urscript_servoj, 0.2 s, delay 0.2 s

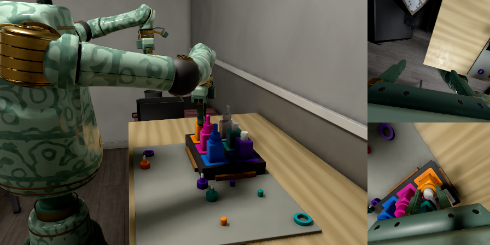R joints 83 -5 -82 65 112 -113 -46, 490 70 120, 0 0 -100, 47 88 0, 36. L joints 125 87 -106 112 141 -126 70, 367 458 254, 1 0 -100, 0 -100 0, 110. Torso joints 367. Base. Camera 196 -868 449, 22 92 -33, 97 -24 -2
servoj([1.4446, -0.0817, -1.4313, 1.1333, 1.9493, -1.9736, -0.8090]) # right
rq_move(171) # right
servoj([2.1751, 1.5195, -1.8505, 1.9515, 2.4552, -2.2000, 1.2161]) # left
rq_move(0) # left
set_torso([0.367])
set_base([0.000, 0.000, 0.0000])

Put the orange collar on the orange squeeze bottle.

servoj([1.4439, -0.0802, -1.4321, 1.1362, 1.9494, -1.9735, -0.8075]) # right
rq_move(141) # right
